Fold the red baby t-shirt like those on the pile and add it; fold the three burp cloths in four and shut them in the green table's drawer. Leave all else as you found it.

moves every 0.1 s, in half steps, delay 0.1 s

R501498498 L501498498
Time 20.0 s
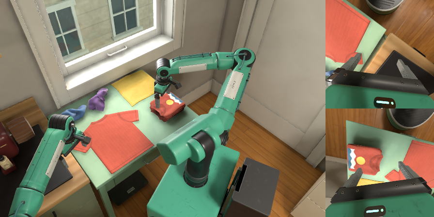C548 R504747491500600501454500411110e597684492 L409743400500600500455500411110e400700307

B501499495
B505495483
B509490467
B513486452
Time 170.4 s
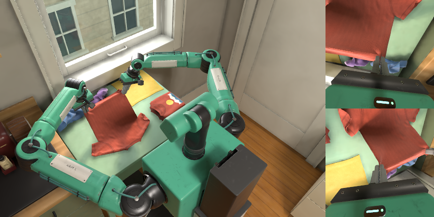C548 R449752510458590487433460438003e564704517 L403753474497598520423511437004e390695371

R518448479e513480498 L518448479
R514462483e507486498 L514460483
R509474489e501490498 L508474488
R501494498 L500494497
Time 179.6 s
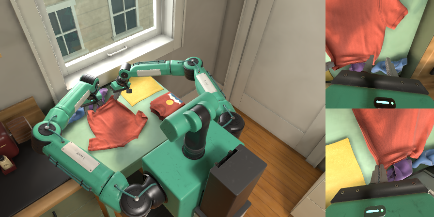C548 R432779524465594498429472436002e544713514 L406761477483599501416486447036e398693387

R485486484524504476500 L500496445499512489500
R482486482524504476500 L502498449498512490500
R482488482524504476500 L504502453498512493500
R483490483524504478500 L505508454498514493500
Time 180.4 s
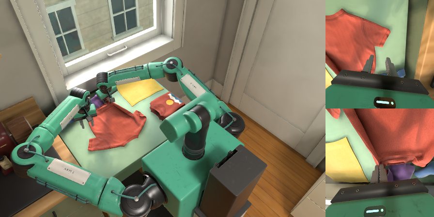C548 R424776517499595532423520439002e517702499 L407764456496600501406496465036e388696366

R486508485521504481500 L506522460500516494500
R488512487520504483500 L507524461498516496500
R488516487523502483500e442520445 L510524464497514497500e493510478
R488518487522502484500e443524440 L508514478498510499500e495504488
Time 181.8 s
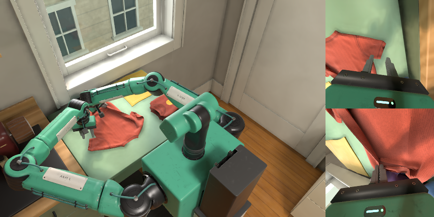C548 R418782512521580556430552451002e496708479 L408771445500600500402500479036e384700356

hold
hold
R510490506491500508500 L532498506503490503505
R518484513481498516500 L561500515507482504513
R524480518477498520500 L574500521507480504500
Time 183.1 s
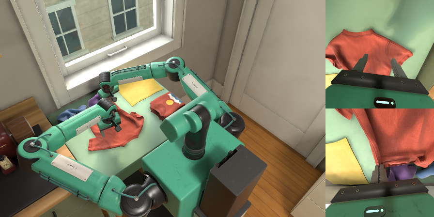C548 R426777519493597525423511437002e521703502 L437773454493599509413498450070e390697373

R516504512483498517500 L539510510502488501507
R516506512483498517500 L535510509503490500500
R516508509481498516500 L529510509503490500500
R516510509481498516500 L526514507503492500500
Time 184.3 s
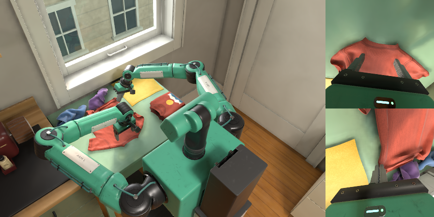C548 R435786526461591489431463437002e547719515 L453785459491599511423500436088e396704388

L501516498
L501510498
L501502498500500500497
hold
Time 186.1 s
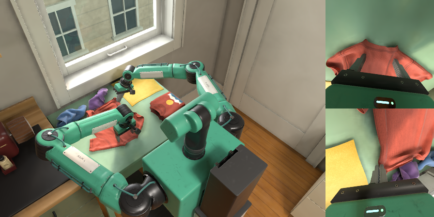C548 R435786526461591489431463438002e547719515 L453788459491599511424501435090e396706389

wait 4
L502502494
L505502491
R503498497 L509502487
R504498495 L513502482
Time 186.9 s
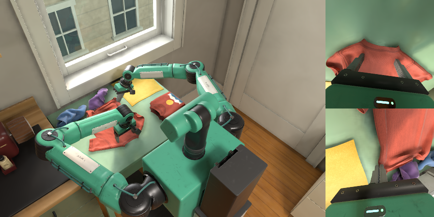C548 R435786526461591489431463438002e547719515 L453788459491599511424501435090e396706388

R507498492 L517502477
R508498488497500500500 L518502476
R510498485496498499500 L521502473e502494501
R513498485496498499500 L522502471
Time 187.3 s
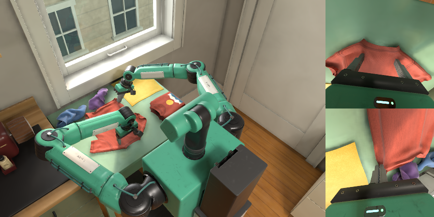C548 R436786524461591488431462438002e548719515 L456788455491599511424501435090e396705388

R516498482 L523502470
R518500479496500499500 L523502470
R520500477494500500500 L522504471
R521498476494498500500 L522504474499502502500
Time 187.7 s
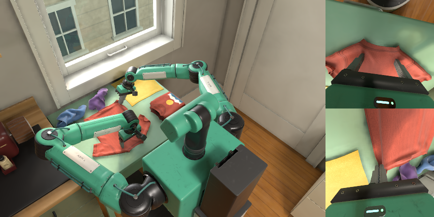C548 R439786521461591485432461438002e551720516 L461788449491599511424501435090e396704388

R524498473493498499500e516502503 L520502477
R526500473493498499500e520498504 L515504479
R527500468493498499500 L512504484
R526498470493498499500 L507504485
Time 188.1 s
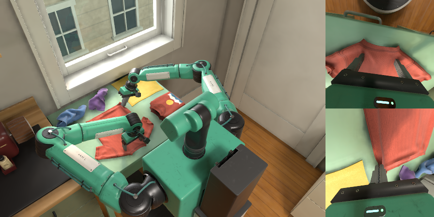C548 R443786516462590481432458440002e556720517 L464788446491599511424500435090e397704389

R516496482 L504504493
L501502496500500500493
L500492497500498500500
R500498497 L501480498499498502490
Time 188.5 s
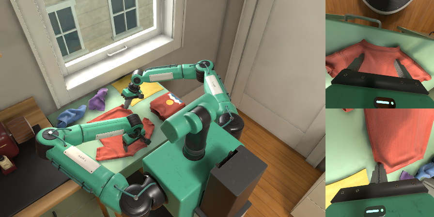C548 R448786512462590477433456440002e560720518 L466788444491599511424501435088e397705389

L504462501502496501500
L506452500504494501492
L506450500504492501500
L507456504503492503494e506472505
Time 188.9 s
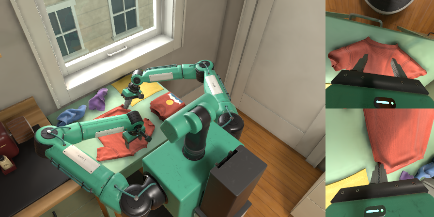C548 R448786511462590477433456440002e560720518 L466781444490599512426501433070e397701388

L511464509503492503500e511474512
L511472515504490501494
L516478522504488501500
L519478530504486501494
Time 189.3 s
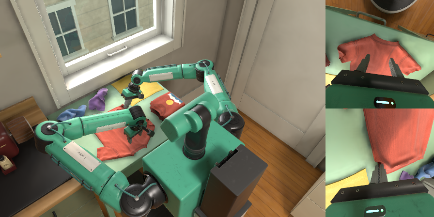C548 R448787511462590477433456440002e560719518 L468774447488598514431502428058e399695390

L524478539506486500500
L528480548506484500494
L530482555506482500500
L533484560507482498494
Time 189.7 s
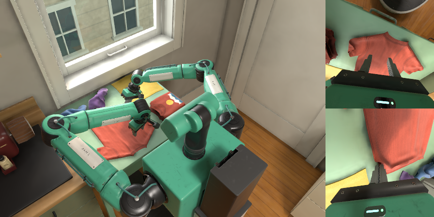C548 R448786511462590477433456440002e560719518 L473769455486598516439504421046e405693397

L535488564507480498500
L534492561506480500500
L523496538506488500500
L508498512
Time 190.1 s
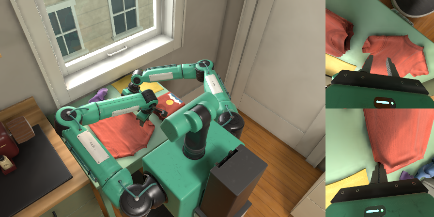C548 R448786512462590477433456440002e560719518 L480767469485597517451508413040e414693407

hold
hold
hold
hold
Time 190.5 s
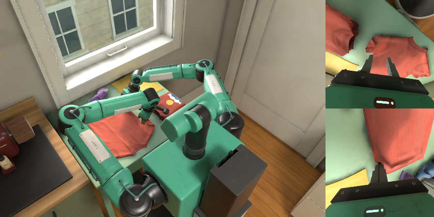C548 R448786511462590477433456440002e560719518 L481767471484597519453509412040e415693408

hold
L498498496
hold
hold
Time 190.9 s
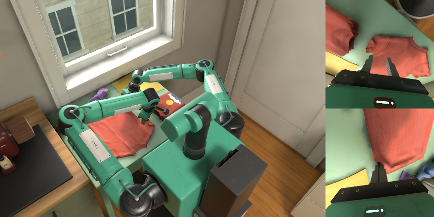C548 R448786512462590477433456440002e560719518 L481767471485597519453509412040e415694408

hold
L508510509499504502500
L514522520499510502500
L518526526499512502500
L514524523499510502500
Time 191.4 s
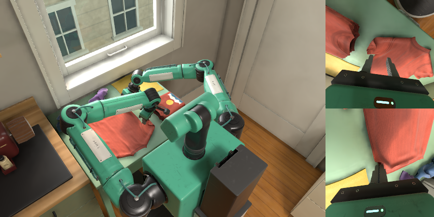C548 R448786511462590477433456440002e560719518 L482769473485597519450508414040e417695410

L511524520499508502500
L510524516499508502503
L508522512
L505522512502502501500
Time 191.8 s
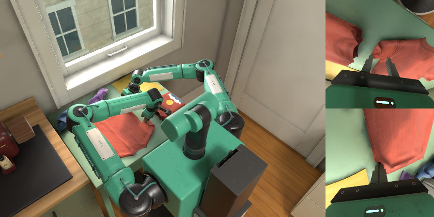C548 R448786512462590477433456440002e560719518 L485775478485597518444506418040e421699414

L503524508502502501500
L502524504
L500522503e506508505
L499520504e506508505
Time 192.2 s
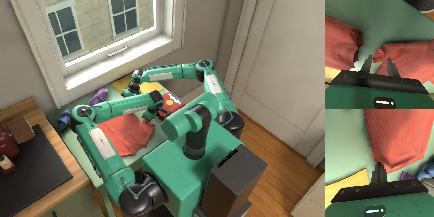C548 R448786512462590477433456440002e560719518 L486781481484597518443506418043e423702416

L499520502
L500520500
hold
L498502499
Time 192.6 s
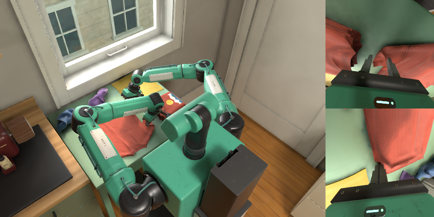C548 R448786512462590477433456440002e560719518 L486786482484597519442506418043e424704417

hold
hold
L500502497
L500504497500500500489
hold
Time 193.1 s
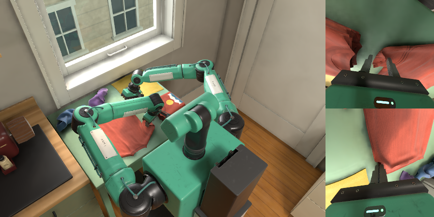C548 R448786512462590477433456440002e560720518 L486786482484597519443506418043e424705417

hold
hold
L500498497500500500490
hold
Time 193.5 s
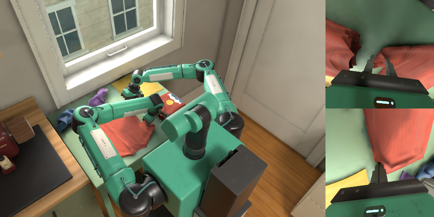C548 R448786512462590477433456440002e560720518 L486787482484597519443506418032e424705418

hold
hold
L501498498500500500490
hold
hold
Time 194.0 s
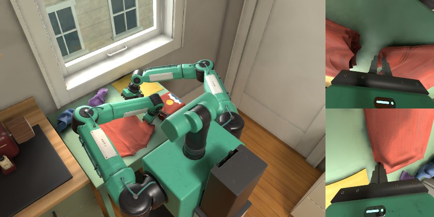C548 R448786512462590477433456440002e560720518 L486787482484597518443506418012e424705418

hold
L500498497501500498494
L500498497501500498494
L500498497500500500500
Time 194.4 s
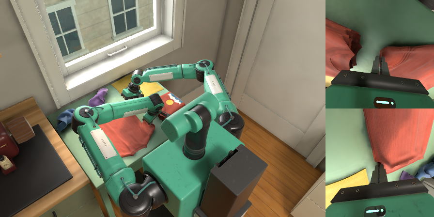C548 R448786512462590477433456440002e560720518 L486787482485597519443507418005e424705418

hold
hold
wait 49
R500490497505500494500 L498480496501502498500
R498482496512502489500 L495462493501506496500
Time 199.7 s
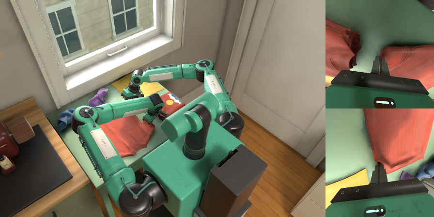C548 R448786512462590477433456440002e560720518 L486787482484597518443506418005e424705418

R495478493516502487500 L491454489501508493500
R494480492517502486500 L489458488502508491500
R494482492517502483500 L486464488505508491500
R492484491517502483500 L486468485505510491500
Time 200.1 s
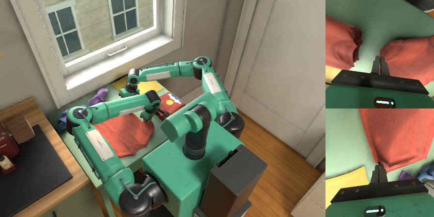C548 R447783511470595487428469437002e555713517 L484778480490597520439510421005e419701413

R492484491518502482500 L482472482505512491500
R489484488520502480500 L477474478506514490500
R486486485521502479500 L471476475508514488500
R482486484521500479500 L467478471510514488500
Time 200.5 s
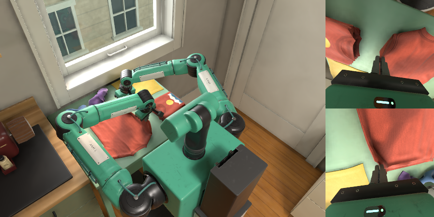C548 R445780509483599500425488436002e545706514 L480772477499597525433518428005e410700405

R482488482522500477500 L465482467512516486500
R482488482522502477500e426476463 L463484466509516487500
R482490482521502479500e426480460 L462488467509516487500
R482492482523502480500e429484457 L465492470510516485500
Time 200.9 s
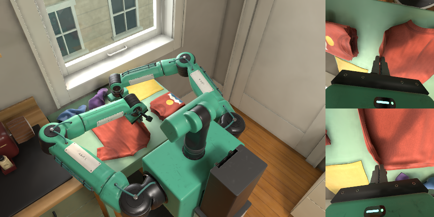C548 R441778506500599517424511436002e531701507 L473768470511594531427529438004e398703391

R483500483523502480500 L468502470512516486500
R483502483523502480500 L468508470512514486500
R485506484523502480500 L469516471513514485500
R485508484521502481500 L470522474515514486500
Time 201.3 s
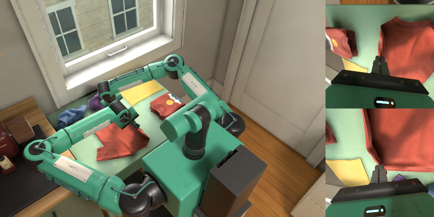C548 R437777502515593532426533441002e517698498 L465769464525589537425542449004e389709375

R485510487518502482500 L473526476513512488500
R489510488518500482500 L479526479513510488500e484536442
R492510491517500483500 L483524483512510489500
R494508492516502485500 L486522485509508492500
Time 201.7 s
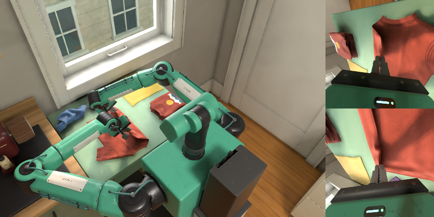C548 R433780499529585545432551448002e505701488 L459774459537582543425554461004e384718360

R494512492513502485500 L486522488508506494500
R495512493512502486500 L488524490508506494500
R498512496513500488500 L492524491508506494500
R500512497512500489500 L495522493507504495500
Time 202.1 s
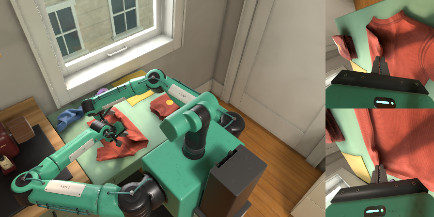C548 R431782498539576553438564455002e496706479 L455779456544577547427561470004e383724352

L498514496504502498500
R501500498501500498500
hold
R503498500
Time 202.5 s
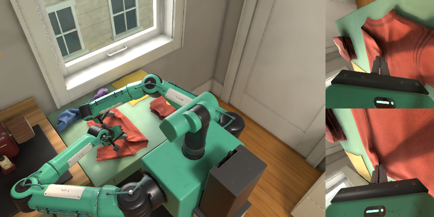C548 R431784497542570557441569458002e493709476 L454783455547574548427563473004e383727349

L503498500
hold
R504498501 L504498501
R506498502
L504498501
hold
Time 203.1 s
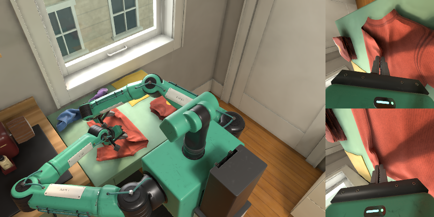C548 R431784498542571557441569458002e494708476 L454783455547574548427563473004e383727349

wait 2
R498498496 L497498495
R495498493 L492500491
R494500492 L489500488
R494500492 L489500488
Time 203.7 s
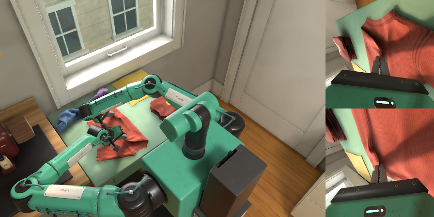C548 R430784497542571557441569458002e493709475 L453783454547574548427563473004e382727348

R494500492 L491500489
R495498493500500500514 L492500491500500500514
R501494498 L500496497
R507490504500500500516 L509492502500500500520
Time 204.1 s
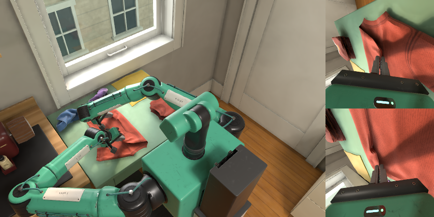C548 R428784495543571557441569458012e491710473 L451783452547574548428563473012e382727344

R510488506e503492503 L515488505
R512490505500500500512e503492503 L515488505500500500514
R512488505e505490504 L513488503
R509488502499500502500 L511486502499500502500
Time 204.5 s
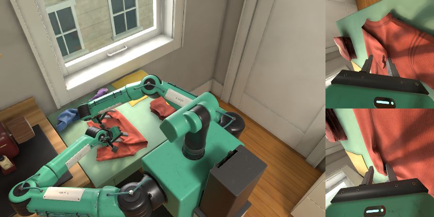C548 R430783496543570557441569458040e493708474 L453781453547574548428564473046e382727346

R500484497495500506500 L500484494496502507500e498476506
R489480491490500512500 L486480488494504513500e497468503
R485478487488498514500 L479478485491504513500
R483478486488498514500 L479478485491502513500
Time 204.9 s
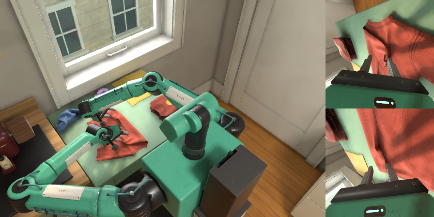C548 R429780496539574554438565455040e494705476 L452778452544577546424559473046e382723347

R485478487488498514500 L476478485491502513500
R484478488488498514500 L476478485493504515500
R484478488487498515500 L478478486491504516500
R483480486487500515497 L477480483490504515497
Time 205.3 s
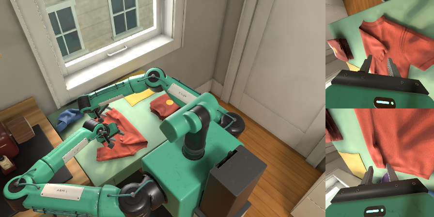C548 R425775493531582548433554449040e497701479 L446774448537584540418550471046e381717345

R477486483484500515500 L470488474489506519500
R470494477480500514500 L462494465488508524494
R468498475478500516500 L462498462488510524500
R469500478480498514497e498510499 L463500463489510522491e504476490
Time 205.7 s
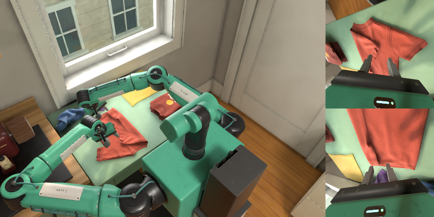C548 R419773489521591537428540443037e498701481 L439771443526591531411535471046e381712344

R473500482480498514500 L466500466489508522500
R474498481483500514500 L470500471490508521496
R476500485484500513500 L474500475490508518500
R478500486485500511496 L477500478490506518497
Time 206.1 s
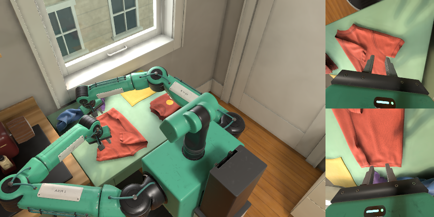C548 R413773485511597523425524438034e498703481 L431771435512597523405518475033e382707341

R479500487487500510500 L480500480491504516500
R482500490488500508500 L485502484491504513500
R485504490488500508500 L488504487491504511500
R487506491491500508500 L489508491492504509500
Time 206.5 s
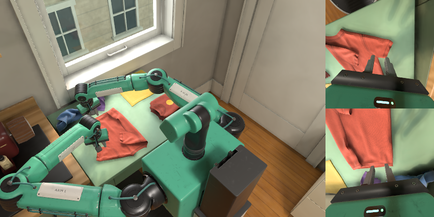C548 R408773482505599513424512436030e498706481 L426772431502599516403506478030e382705341

R487512494491500508500 L492516493492504509500
R488518492490498505500 L494522495492502509497
R490522497493498505500 L494526498493502508500
R493520496493500505500 L496526499498502506500
